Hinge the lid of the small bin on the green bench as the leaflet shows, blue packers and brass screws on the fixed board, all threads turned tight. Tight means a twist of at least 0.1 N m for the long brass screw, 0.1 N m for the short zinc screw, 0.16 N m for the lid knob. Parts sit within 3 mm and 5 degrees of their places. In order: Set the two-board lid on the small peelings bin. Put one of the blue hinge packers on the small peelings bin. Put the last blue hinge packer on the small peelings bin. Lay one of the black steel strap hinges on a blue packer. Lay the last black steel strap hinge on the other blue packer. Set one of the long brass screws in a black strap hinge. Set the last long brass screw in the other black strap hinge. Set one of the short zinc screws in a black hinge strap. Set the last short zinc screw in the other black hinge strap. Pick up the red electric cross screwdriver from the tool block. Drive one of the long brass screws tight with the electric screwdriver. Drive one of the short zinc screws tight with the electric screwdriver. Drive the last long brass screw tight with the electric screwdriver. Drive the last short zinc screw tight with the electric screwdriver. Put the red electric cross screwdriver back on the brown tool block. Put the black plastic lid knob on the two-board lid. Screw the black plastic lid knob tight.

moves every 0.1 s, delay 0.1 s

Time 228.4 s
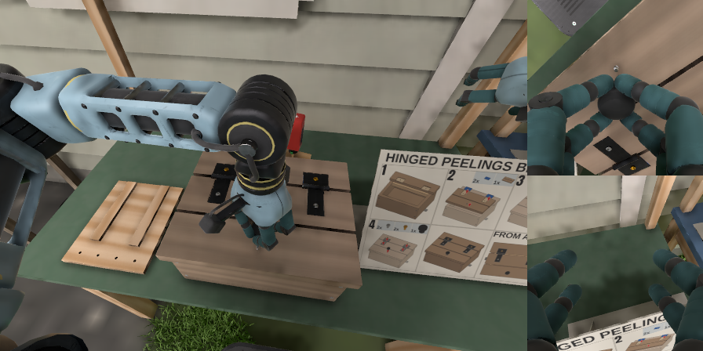C549 R602554346528562573594499465066t519459631i519541631m481541631r481459631e624558251 L499589299500600501433500574000t520507628i519491629m481491629r481512630e424541311 E508549

hold
hold
hold
hold
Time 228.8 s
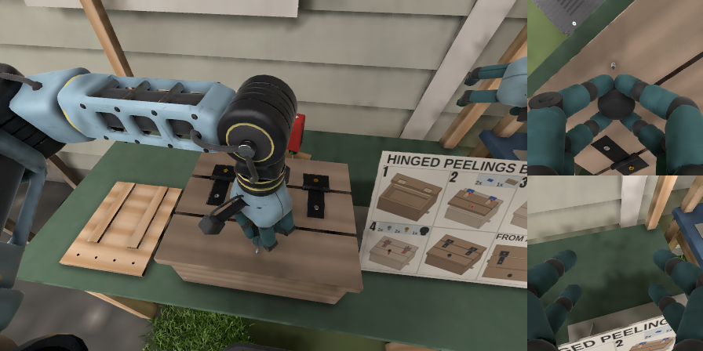C549 R602554345528562573594499465066t519459631i519541631m481541631r481459631e624557249 L499589298500600500433500574000t520507628i519491629m481491629r481512630e424541310 E508549

hold
L499505500
L500510499
L500514498
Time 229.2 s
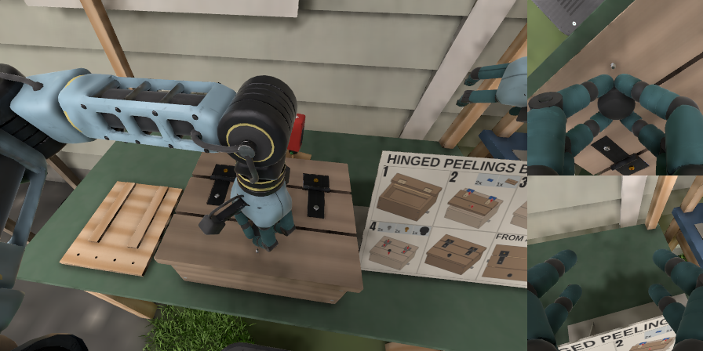C549 R602554345528562573594499465066t519459631i519541631m481541631r481459631e624557249 L499589298500600500433500574000t520507628i519491629m481491629r481512630e424541309 E508549

L500514499
L500510499
R499499499
hold
